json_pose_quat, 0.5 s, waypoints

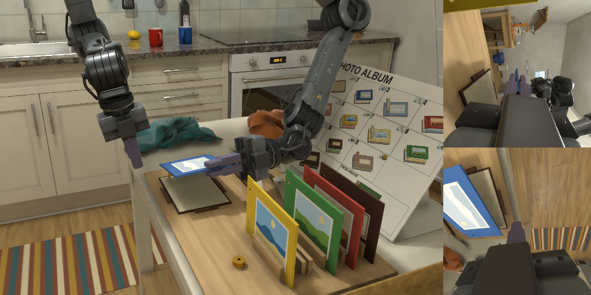R 308 -39 907, -6 20 -98, 33 -92 -21, 0. L 368 127 917, 46 -89 -2, -23 -14 96, 9. Base. Camera 1111 113 1283, -92 4 -40, 4 100 1
{"right": {"position": [0.308, -0.039, 0.907], "rotation": [0.102, -0.980, -0.168, 0.015], "gripper": 0.000}, "left": {"position": [0.368, 0.127, 0.917], "rotation": [0.653, 0.709, 0.074, 0.256], "gripper": 0.009}, "base": [0.000, 0.000, 0.000]}

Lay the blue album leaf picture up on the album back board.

{"right": {"position": [0.308, -0.039, 0.906]}, "left": {"position": [0.368, 0.127, 0.913], "rotation": [0.653, 0.709, 0.075, 0.255], "gripper": 0.000}}
